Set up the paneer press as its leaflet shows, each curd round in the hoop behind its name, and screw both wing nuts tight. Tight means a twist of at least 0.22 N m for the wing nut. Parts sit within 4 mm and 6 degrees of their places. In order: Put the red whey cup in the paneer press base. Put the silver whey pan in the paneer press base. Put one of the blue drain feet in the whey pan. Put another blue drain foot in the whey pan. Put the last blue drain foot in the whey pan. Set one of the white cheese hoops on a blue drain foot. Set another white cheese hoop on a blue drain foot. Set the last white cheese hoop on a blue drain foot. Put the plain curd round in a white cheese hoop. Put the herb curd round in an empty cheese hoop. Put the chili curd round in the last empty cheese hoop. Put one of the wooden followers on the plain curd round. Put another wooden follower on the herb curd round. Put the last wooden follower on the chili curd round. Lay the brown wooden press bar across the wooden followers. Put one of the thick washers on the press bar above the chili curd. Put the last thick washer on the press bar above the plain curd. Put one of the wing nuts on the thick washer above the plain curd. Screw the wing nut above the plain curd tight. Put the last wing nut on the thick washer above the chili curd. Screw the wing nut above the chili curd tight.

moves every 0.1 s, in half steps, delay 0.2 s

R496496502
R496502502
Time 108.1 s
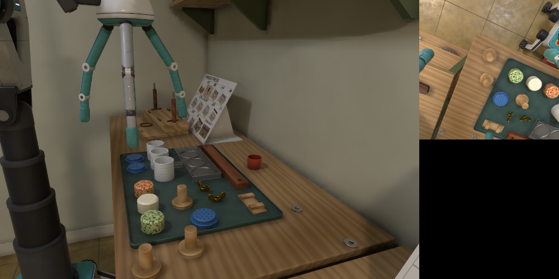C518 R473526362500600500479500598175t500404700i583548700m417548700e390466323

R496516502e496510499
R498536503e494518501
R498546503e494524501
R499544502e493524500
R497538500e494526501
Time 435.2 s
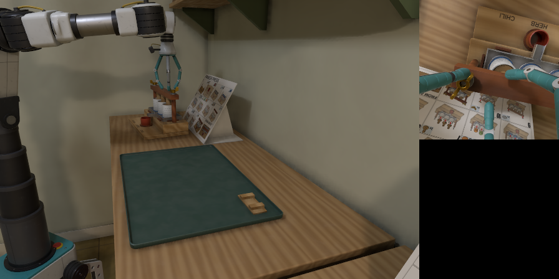C518 R455545590500600499482500598059t500461700i530517700m470517699e452478498

R537498499501460498500t500506499
R536498477503460500500
R526498457502460501500t500503500
R506498443500462500500t500499501
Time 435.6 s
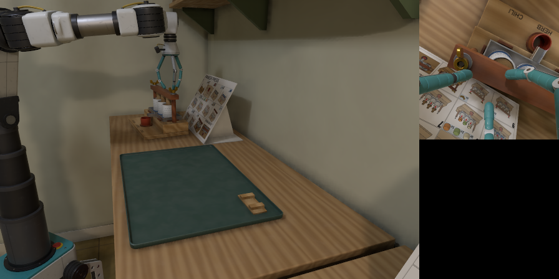C518 R459545594500600500461500592055t500468699i530517700m470517699e451478503

R493498444500466500500t500497501
R489498460t500494501
Rt500494501
Rt500495501
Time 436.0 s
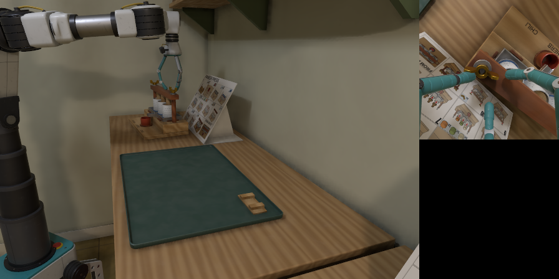C518 R461545586500600500442500581053t500470699i530517700m470517699e452479495

R494498498
hold
R492498497500498500500
R478498489500488500500e500496493
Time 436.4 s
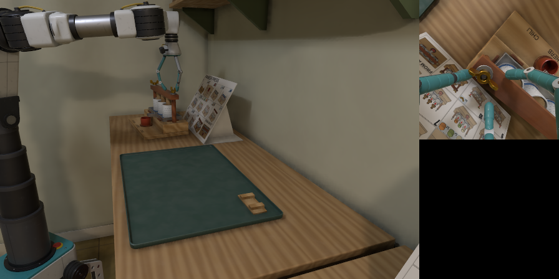C518 R461546585500600500440500580057t500465700i530517700m470517699e452480493

R459498481500476500500t500499500e501498478
R444496485500468500500e500496483
R438496498500462500500
R447498519500462500500t500502499
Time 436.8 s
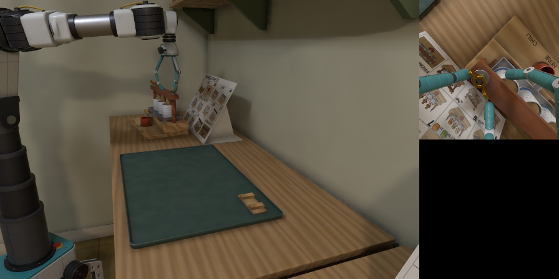C518 R457546583500600500433500575057t500463700i530517700m470517699e452479492

R462498537500460500500
R486498541500462500500t500505499
R507496539500460500500t500506499
R527496524500460500500
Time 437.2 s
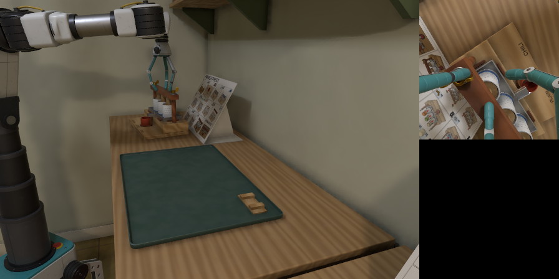C518 R450546586500600500418500558059t500461700i530517700m470517699e452478493

R540496509501460498500t500505500
R544498482501460498500
R539500459500462500500t500498501
R522500442500462500500t500495501
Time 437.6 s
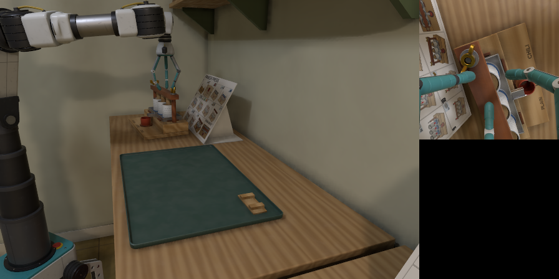C518 R454546590500600500407500538053t500471699i530517700m470517699e452479498

R503500436500462500500t500494501
R478498441500460500500t500494501
R460496449500460500500t500496500
R448496470500460500500t500498500e499498467
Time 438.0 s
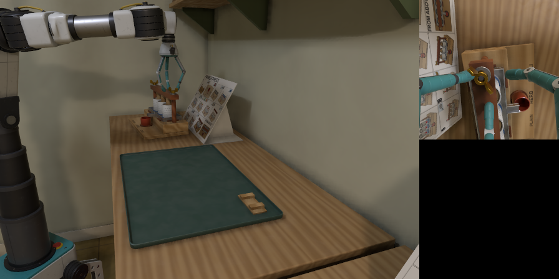C518 R458546581500600500401500516055t500467700i530517700m470517699e453480491

R446498493500462500500
R454498516500462500500t500503500
R468498531499462502500t500505499
R491498540499460502500t500506499
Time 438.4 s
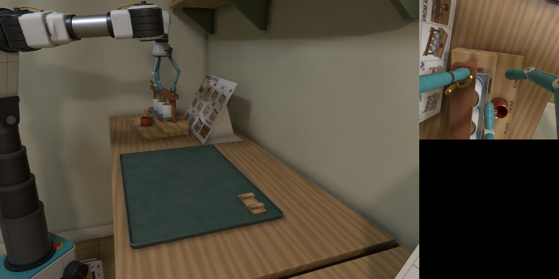C518 R451546576500600500400500492060t500460700i530517700m470517699e453480485

R513498541500460500500t500505499
R534498529500460500500t500504500
R549498510500460500500
R553498484500460500500t500497501
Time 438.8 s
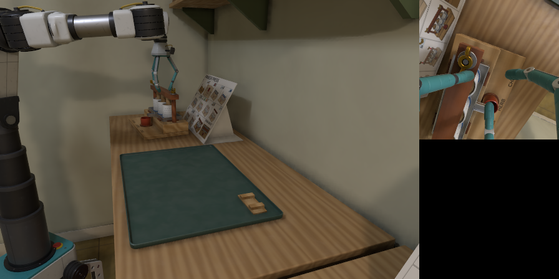C518 R450546582500600500405500470054t500469699i530517700m470517699e453480490

R548498463503462500500t500495501
R533498464501474498500t500494501
R516498477501486498500
R509504501t500497500
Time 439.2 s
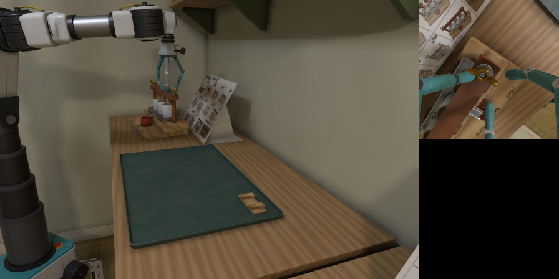C518 R458546580500600500414500449054t500468699i530517700m470517699e453480489

R511510520
R508510520
Rt500501500
R499500504500500500500t500502500
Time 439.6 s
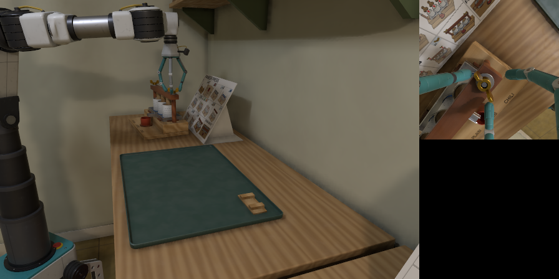C518 R461547580500600500416500446057t500464700i530517700m470517699e453481488

R497496500
hold
hold
hold
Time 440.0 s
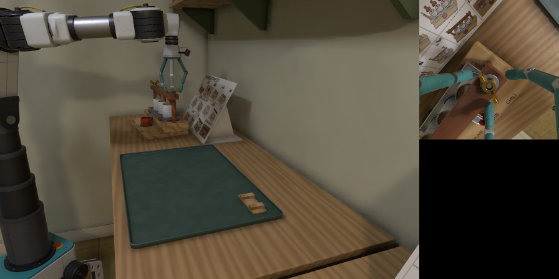C518 R462548581500600500416500446056t500465700i530517700m470517699e453481490

Rt500503500i498499500m501499500
Rt500505500i495497500m504498500
Rt500505500
Rt500505500i495497500m504498500
Rt500505500i495497500m504498500
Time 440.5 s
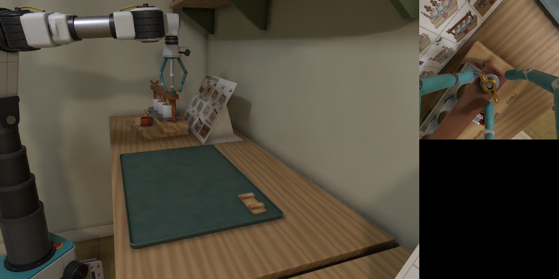C518 R461548582500600500416500446052t500468700i528516700m471517699e453481490

Rt500505500i495498500m504498500
Rt500505500i495497500m504498500
Rt500505500i495497500m503498500
Rt500505500i496497500m503498500
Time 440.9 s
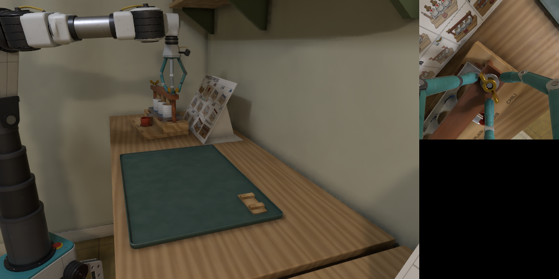C518 R461548582500600500416500446039t500475700i521512700m476514699e453481490

Rt500505500i495497500m503498500
Rt500505500i495498500m503498501
Rt500505500i495498500m503498501
Rt500505500i499500500m504498500
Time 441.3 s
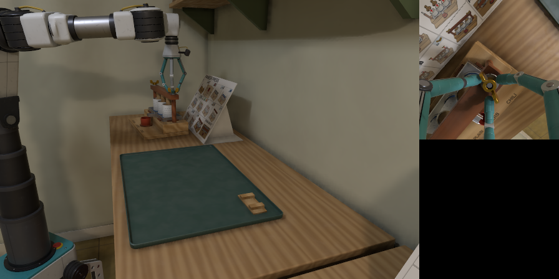C518 R461548582500600500416500446027t500481700i516509700m480512699e453481490

Rt500501500m505497500
Ri500500499m505497499
Rm505497500
Rm505497500
